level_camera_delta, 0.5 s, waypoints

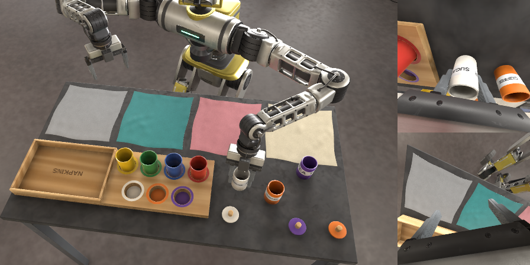R -320 831 844, 0 100 0, 87 0 49, 110. L 132 945 460, -10 93 -36, 96 0 -26, 50. Base. Camera 1003, 0 82 57, 100 0 0

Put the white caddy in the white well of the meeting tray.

L443470462500516500490 B500500500
